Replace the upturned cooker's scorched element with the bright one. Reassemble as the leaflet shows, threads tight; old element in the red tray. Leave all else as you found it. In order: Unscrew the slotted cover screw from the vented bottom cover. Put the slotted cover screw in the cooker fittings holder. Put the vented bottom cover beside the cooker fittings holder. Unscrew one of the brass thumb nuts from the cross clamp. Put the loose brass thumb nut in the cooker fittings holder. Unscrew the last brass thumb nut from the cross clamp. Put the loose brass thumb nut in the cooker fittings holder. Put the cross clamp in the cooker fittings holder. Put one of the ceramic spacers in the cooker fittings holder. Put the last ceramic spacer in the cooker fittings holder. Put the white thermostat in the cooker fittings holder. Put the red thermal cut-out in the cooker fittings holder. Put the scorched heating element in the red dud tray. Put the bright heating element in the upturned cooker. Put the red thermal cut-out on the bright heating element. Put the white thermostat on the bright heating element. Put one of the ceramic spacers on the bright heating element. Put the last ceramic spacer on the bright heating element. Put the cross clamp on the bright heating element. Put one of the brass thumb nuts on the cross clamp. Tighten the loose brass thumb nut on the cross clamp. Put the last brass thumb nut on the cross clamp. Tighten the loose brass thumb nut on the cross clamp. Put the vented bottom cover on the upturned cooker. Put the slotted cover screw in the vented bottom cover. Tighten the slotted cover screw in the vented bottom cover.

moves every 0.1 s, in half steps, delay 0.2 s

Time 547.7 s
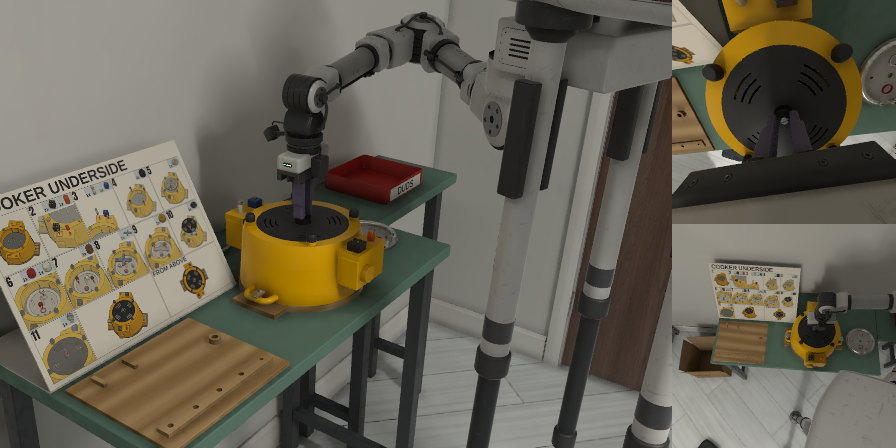C524 R488639566500600500565500576017e545564634

R500500500500622500500
R500500500500614500483
R500500500500574500500
R500500500500530500500
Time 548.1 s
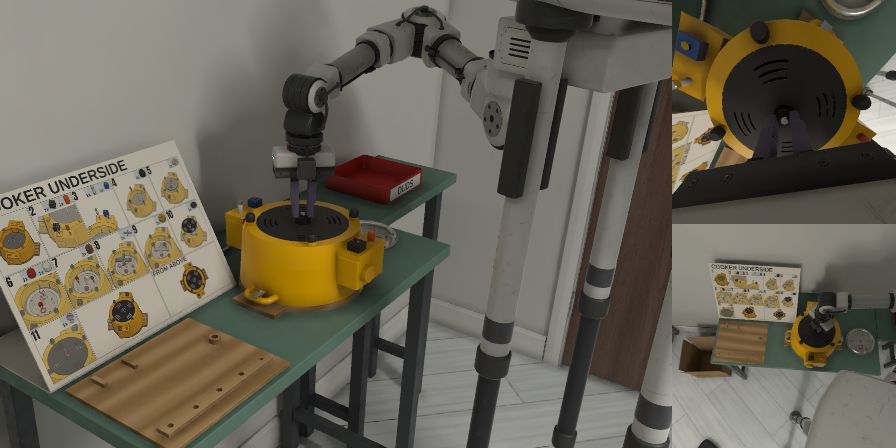C524 R488639566500600500600500499017e546560633

hold
hold
hold
hold
hold
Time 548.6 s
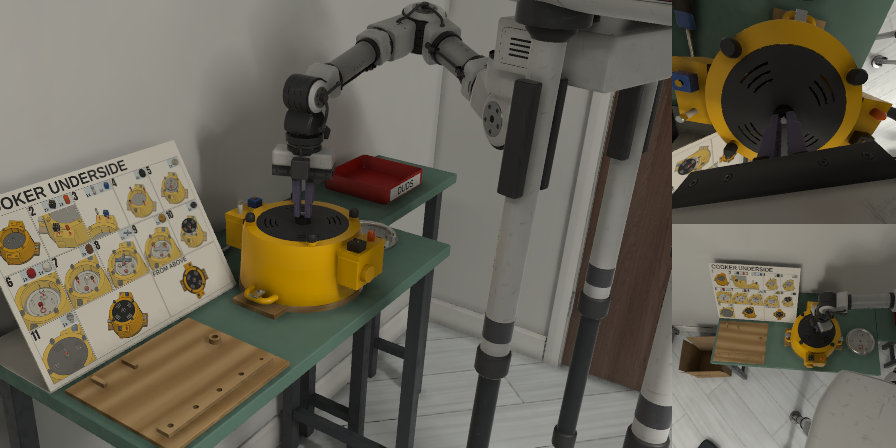C524 R488639566500600500599500486009e546559632

R498500501500450500500
R498500501500400500500
R498500501500378500500
R498500501500376500500
R498500501500376500500
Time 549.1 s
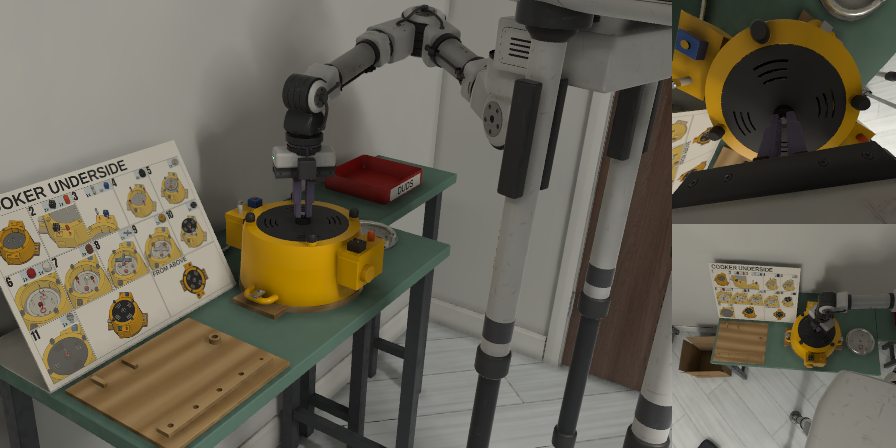C524 R488639566500600500595500531009e545561633

R498500501500376500500
R498500501498376501500
R498500501498376501500
R498500501498376501500
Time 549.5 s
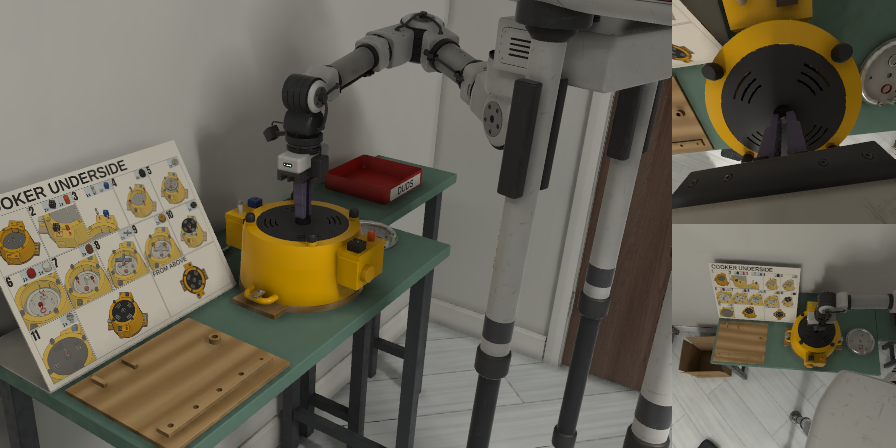C524 R488639566501600500526500597009e545565634

R498500501499376503500
R498500501499376503500
R498500501500376500500
R500500500500376500500
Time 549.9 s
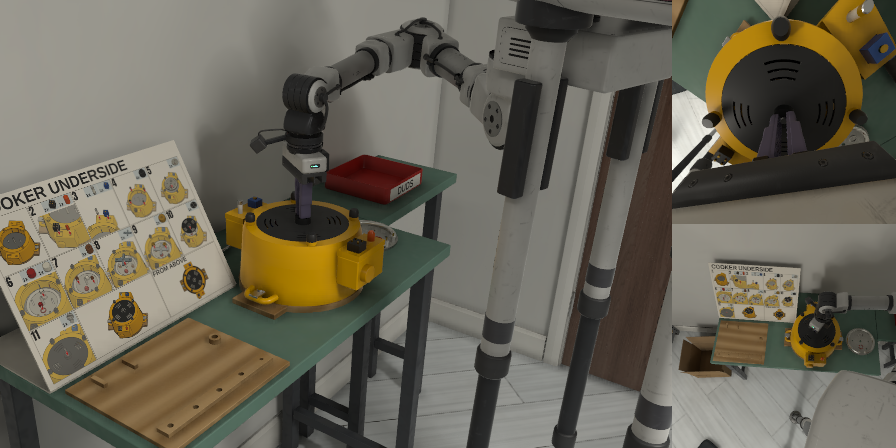C524 R488639566500600500441500581009e545568635

R500500500500378500500
R500500500498378501500
R500500500498376501500
R500500500500376500500
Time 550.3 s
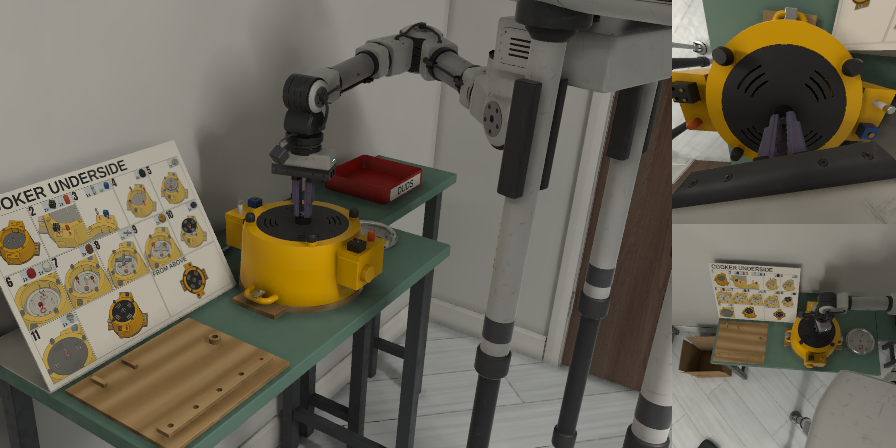C524 R488639566500600500400500505009e545571635

R500500500500376500500
R500500500500378500500
R500500500500378500500
R500500500500376500500
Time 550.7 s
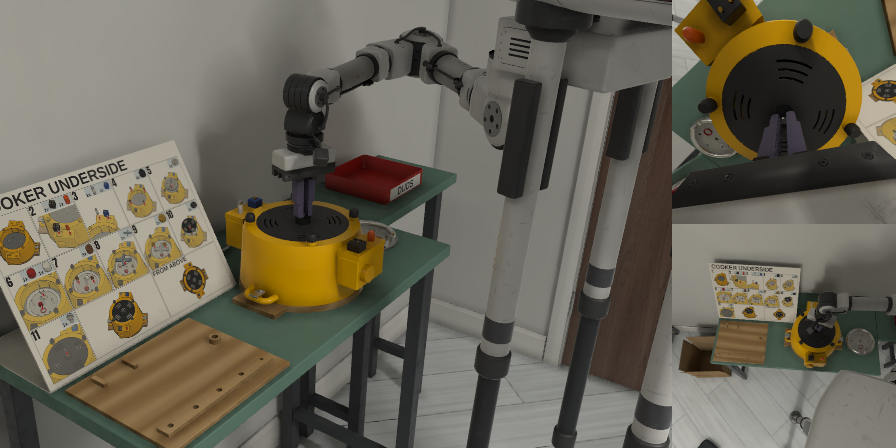C524 R488639566500600500426500433009e545573635

R500500500500376500500
R500500500500378500500
R500500500500386500510
R500500500500426500508
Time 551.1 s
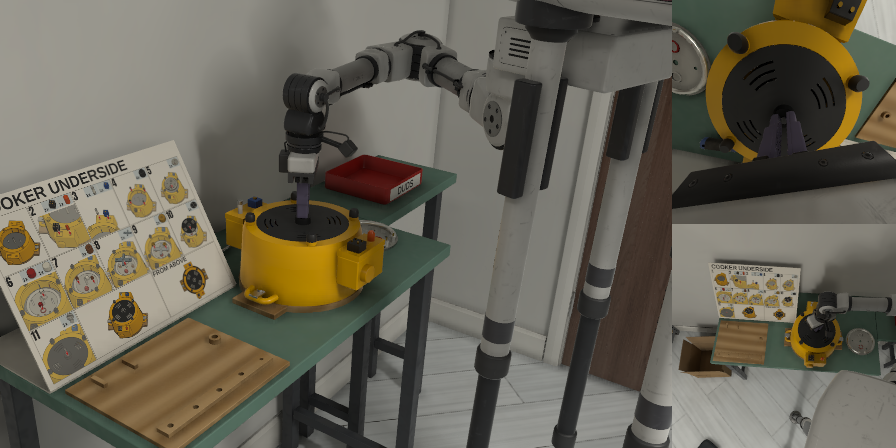C524 R488639566500600500505500400009e545575635

R500500500500470500500
hold
hold
hold
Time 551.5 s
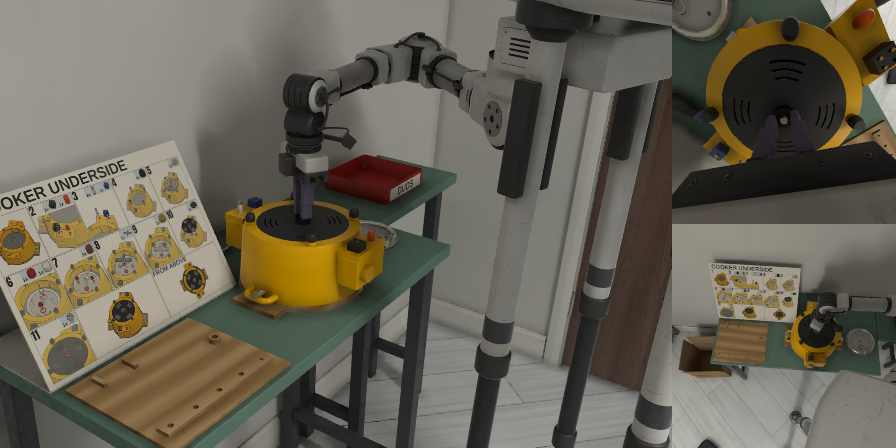C524 R488639566500600500548500412019e545576635

hold
hold
R500500500500550500500e500504500
R500500500500600500500
R500500500500622500500
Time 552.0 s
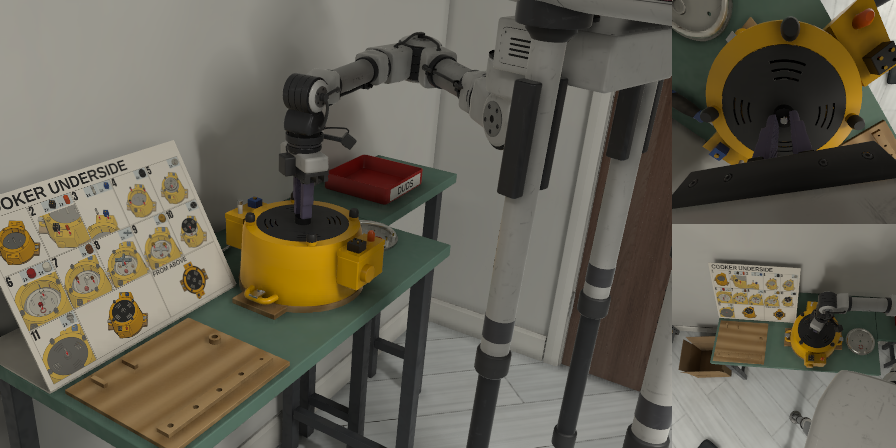C524 R488639566500600500536500407017e545576635

R500500500500622500500
R500500500500622500500e499494498
R500500500500622500500
R500502500500624500500
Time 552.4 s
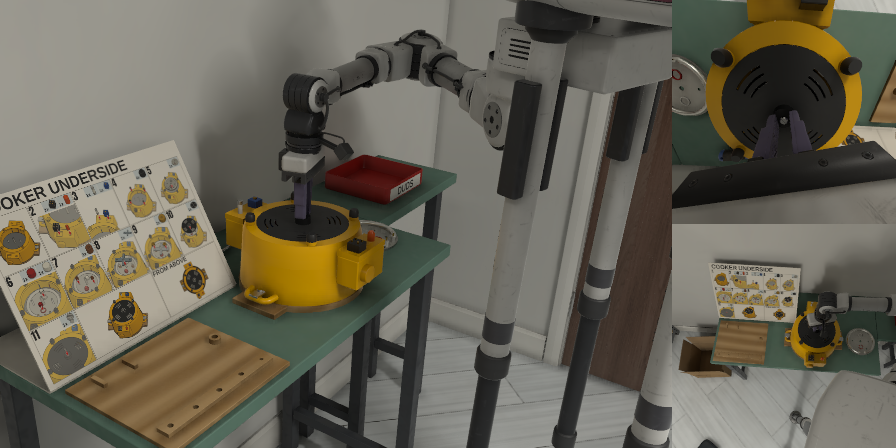C524 R488639566500600500461500408017e545574635

R500502500500624500500
R500500500500624500500e499496498
R500500500500622500500
R500500500500622500500
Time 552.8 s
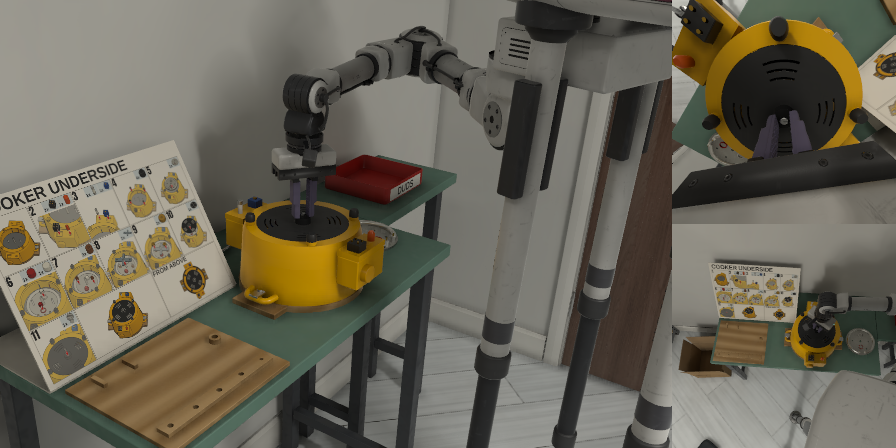C524 R488639566500600500401500484017e545572635

R500500500500624500500
R500500500500624500500
R500500500500622500500
R500500500500622500500e498494497
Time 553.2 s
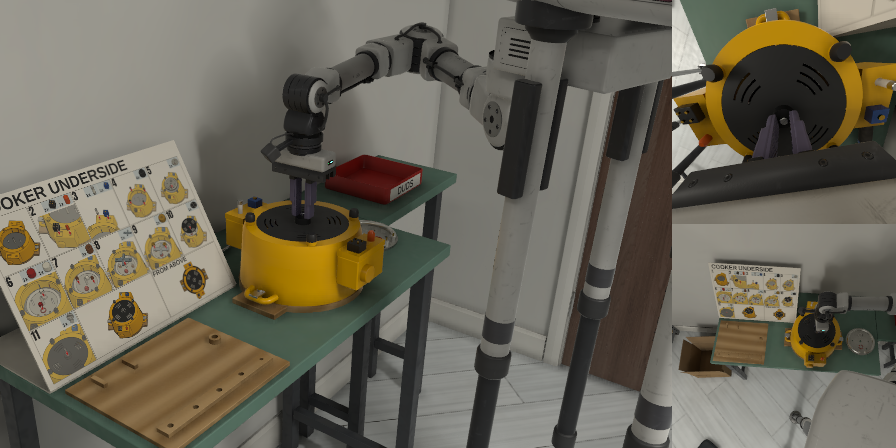C524 R488639566500600500418500558017e545570635

R500500500500624500500
R500500500500624500500
R500500500502624499500
R500500500502622499500
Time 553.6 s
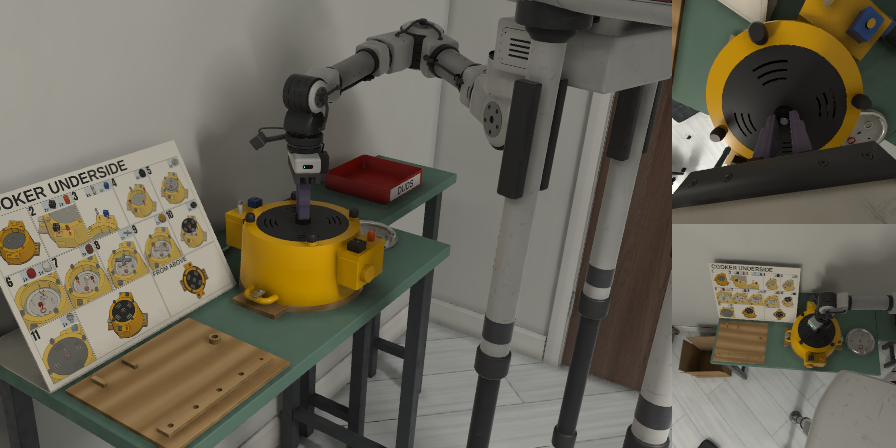C524 R488639566500600500505500600017e546567634

R500500500500622500500e501488497
R500500500500624500500
R500500500500624500500
R500500500500622500500
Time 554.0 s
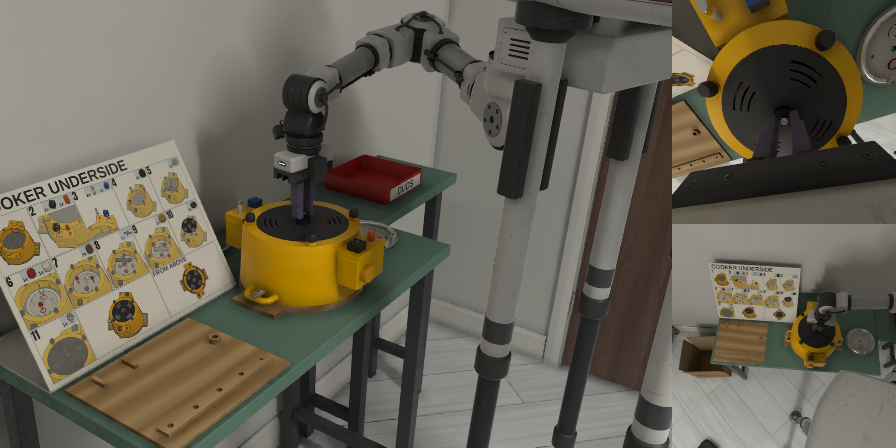C524 R488639566500600500581500559017e545564633

R500500500500614500483e501486497
R500500500500574500500
R500500500500530500500
R500500500
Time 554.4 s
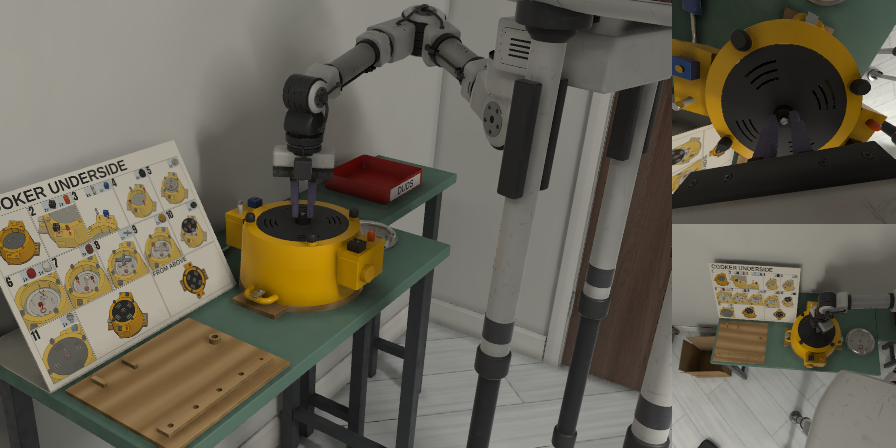C524 R488639566500600500599500488017e545560633

hold
hold
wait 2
R498500501500450500500
R498500501500400500500
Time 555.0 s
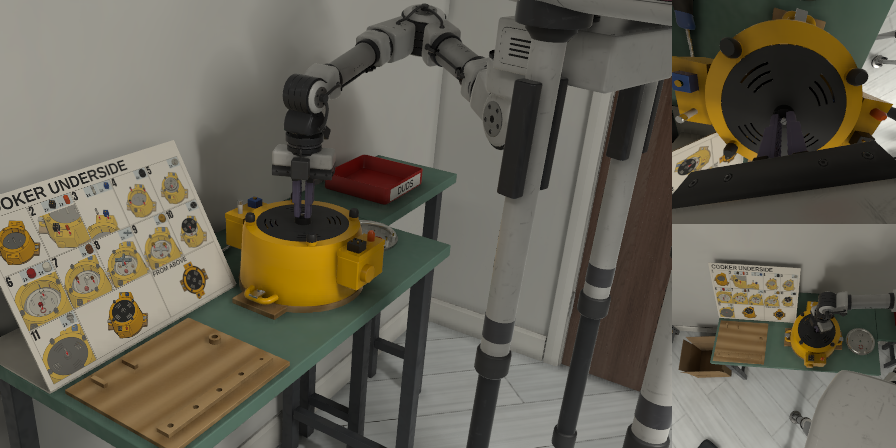C524 R488639566500600500599500486009e545560633

R498500501500378500500
R498500501500376500500
R498500501500376500500
R498500501500376500500
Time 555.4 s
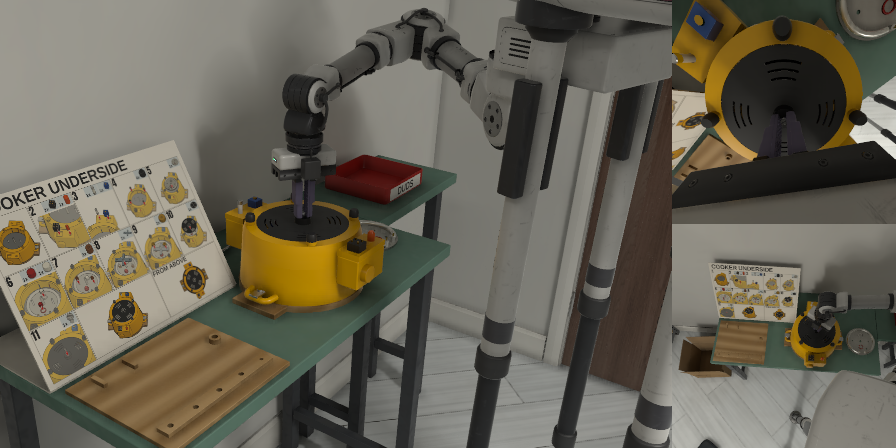C524 R488639566500600500586500551009e545563633

R498500501500376500500
R498500501498376501500
R498500501498376501500
R498500501500376500500
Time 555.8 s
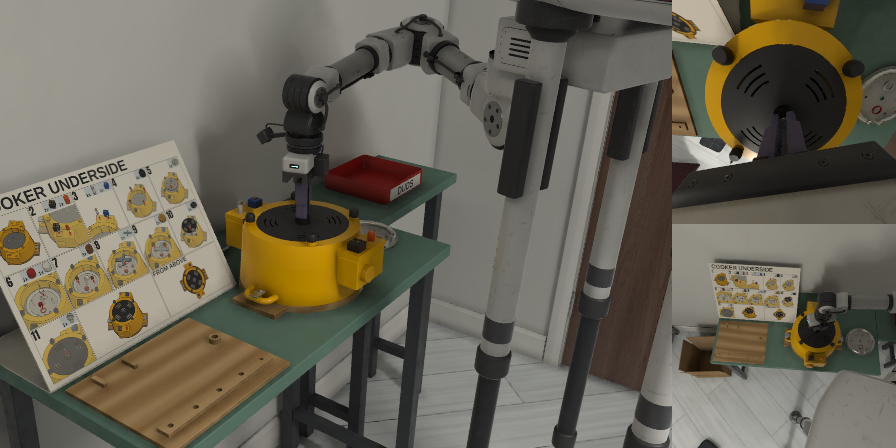C524 R488639566500600500504500600009e545567634

R498500501500376500500
R500500500498376501500
R500500500498376501500
R500500500498378501500
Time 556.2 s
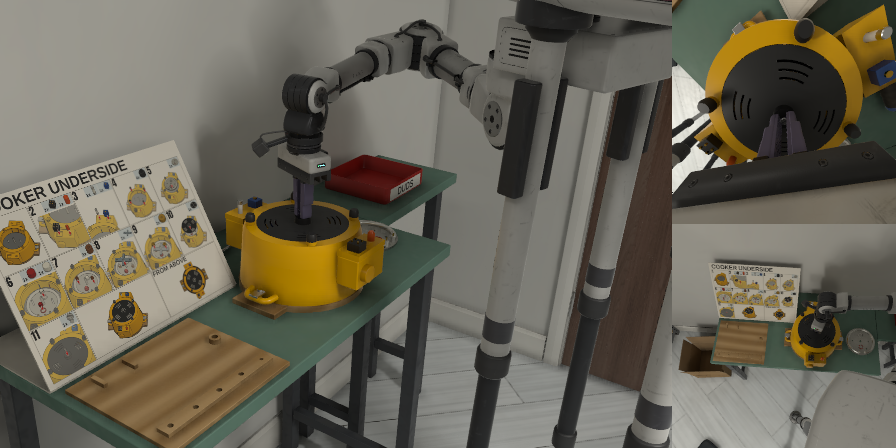C524 R488639566500600500432500574009e545569634

R500500500500378500500
R500500500500376500500
R500500500500376500500
R500500500500378500500
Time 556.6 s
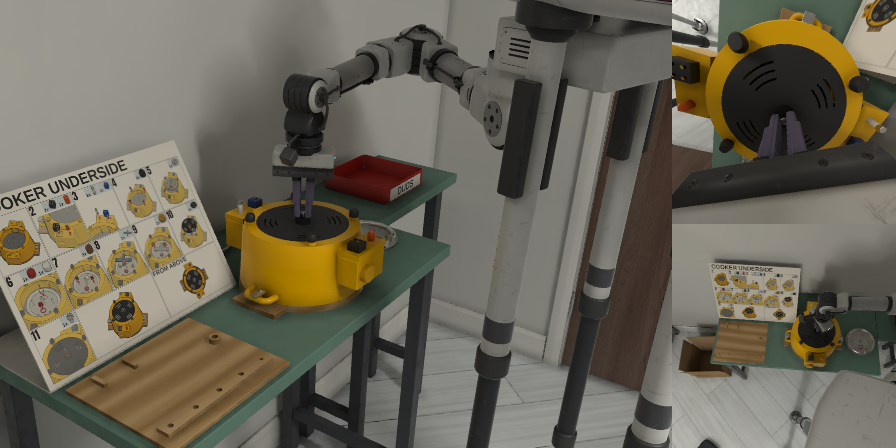C524 R488639566500600500402500483009e545572635

R500498500500378500500
R500498500500376500500
R500498500500376500500
R500498500500376500500
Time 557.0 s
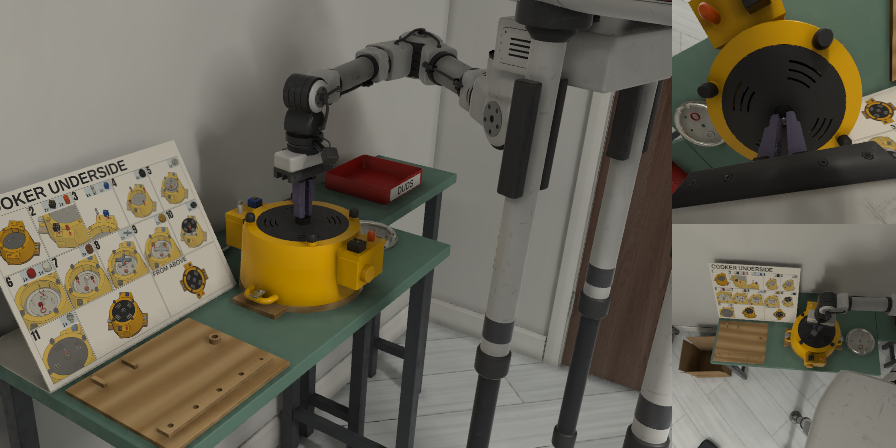C524 R488639566500600500451500413009e545574635

R500498500500378500500
R500498500500386500500
R500500500500426500500
hold
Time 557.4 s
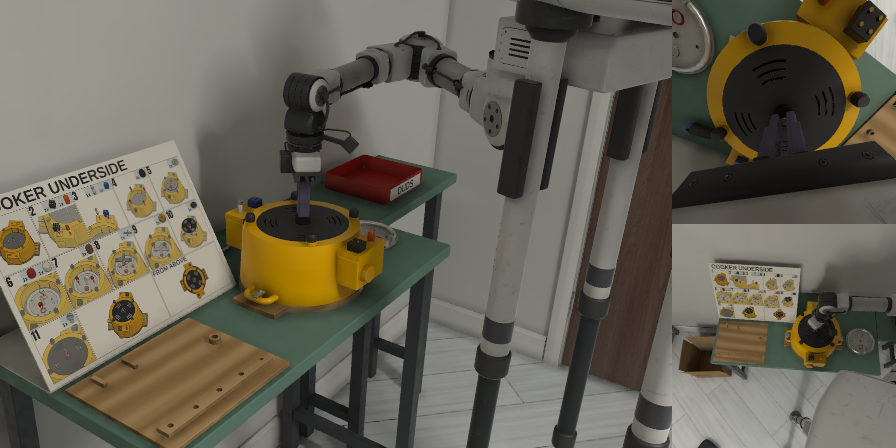C524 R488638566500600500535500406009e545575635

R500500500
R500498500500500500500
hold
R499496498
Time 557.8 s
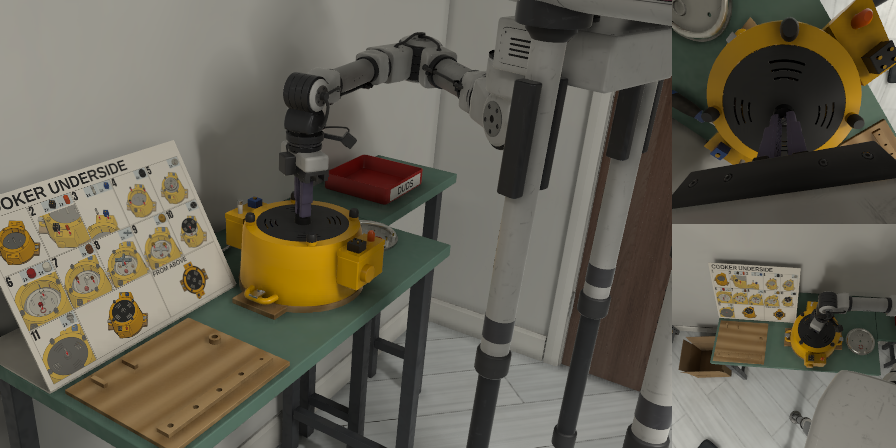C524 R488638566500600500547500412009e545576635

R500476496500504500500
R497456486500514500500
R493456456499546498500
R488472422499580498500e432476460
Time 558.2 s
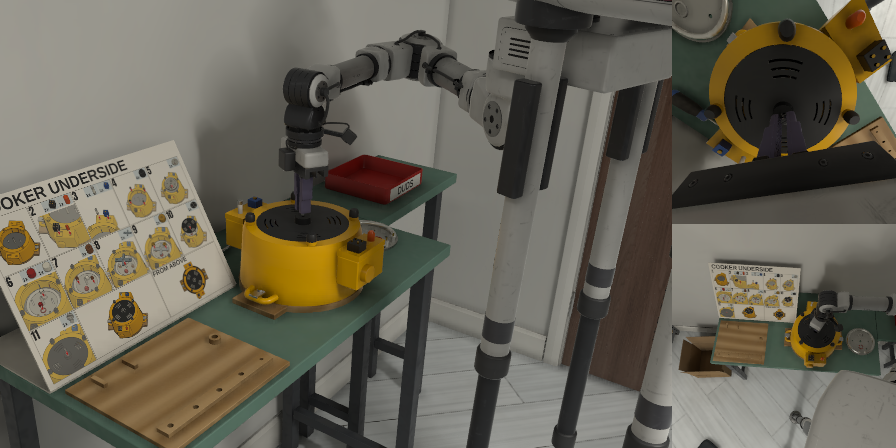C524 R488633565499600500543500410009e544573635

R485494399500602500500e414476445
R483508392500610500500e408484434
R483518392500614500500
R482522391500614500500
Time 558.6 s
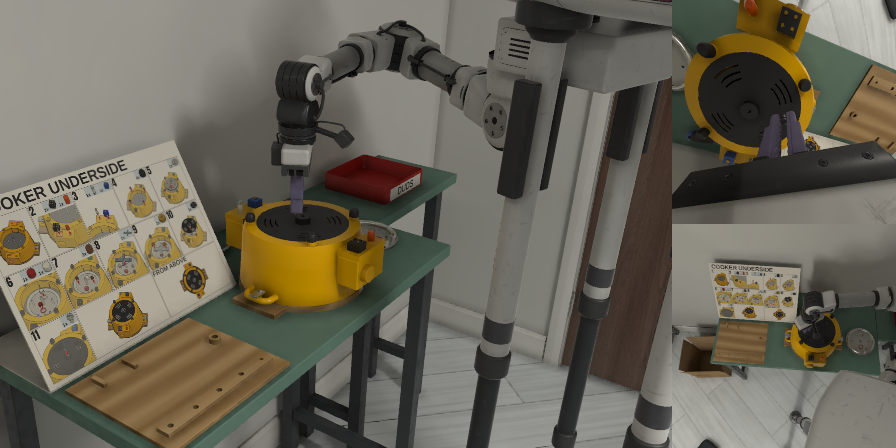C524 R485631546500600500478500402009e528568624

R482522391501614502500
R482522391499614503500
R483522392498614501500
R483526392498614501500
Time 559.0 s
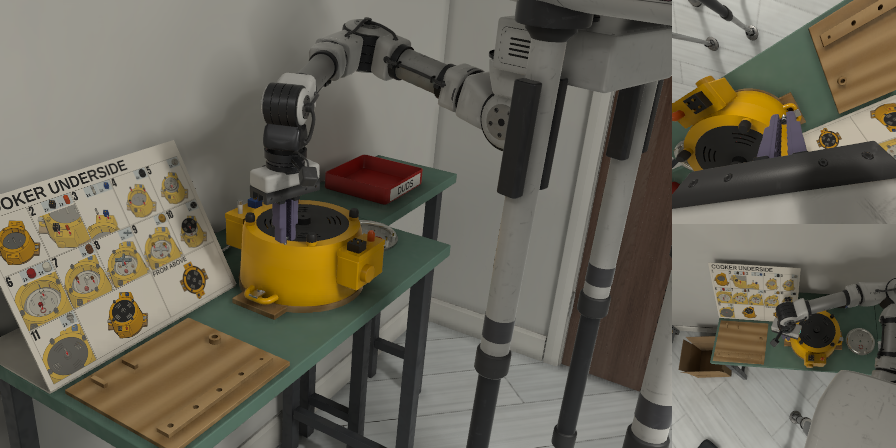C524 R481636523500600501414500450009e511565606

R483540392498612501500
R485560399498606501500e451530408
R487584420498586501500e461548421
R489598444500562500500e471556440
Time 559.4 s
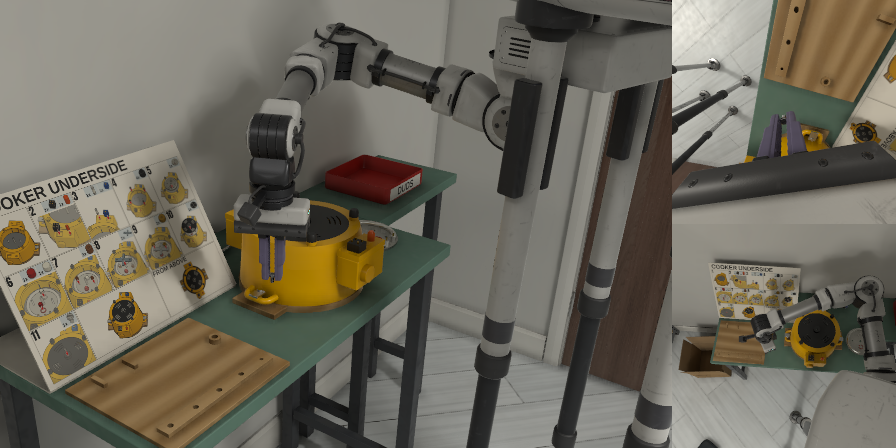C524 R478644500500600500404500527009e499568586

R492586470500534500500
R498562488498514501500
R499532498499504503500
R501512502
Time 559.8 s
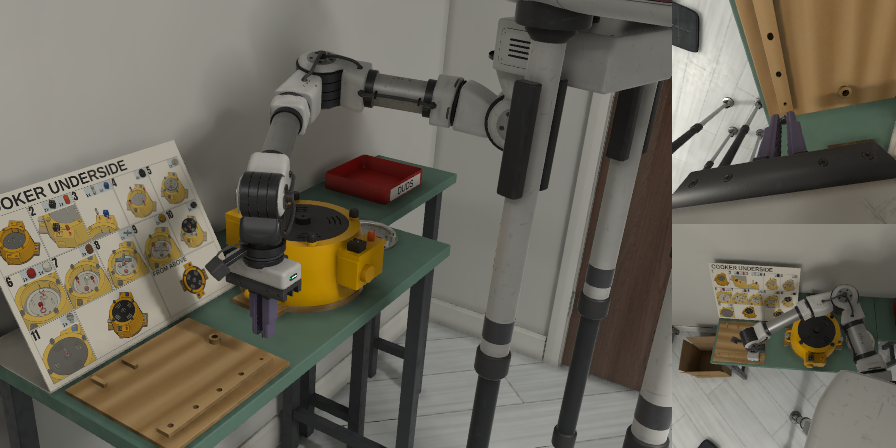C524 R477662492501600500416500554009e495577577

hold
hold
hold
hold
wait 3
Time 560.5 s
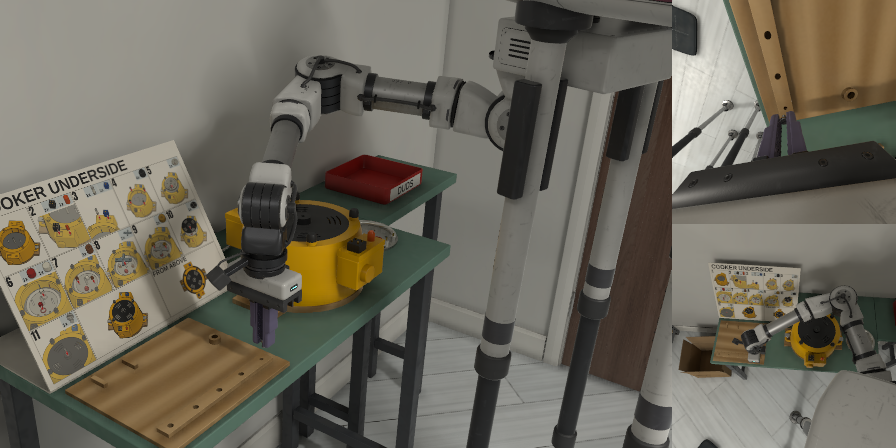C524 R477663492500600500416500554009e494578577

R495512498
R492522498
R495524498
R497518499
R500512500
R500508500
